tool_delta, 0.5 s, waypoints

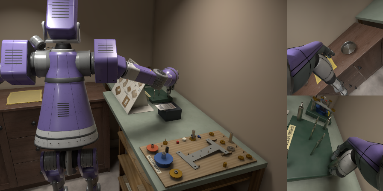R 212 663 1607, 0 100 7, 15 -7 99, 21, tips 15 29 124, 24 65 125, 7 65 125, -10 41 64. L -608 481 1486, 0 100 0, 18 0 -98, 96, tips 15 12 123, 21 -106 124, 4 -106 125, -13 -107 122. Base. Camera 725, 2 39 92, 100 -4 0

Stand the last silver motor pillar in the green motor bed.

R475472421500500500501t500499500i500501500m500501500r500500502 L500500500 B501500500
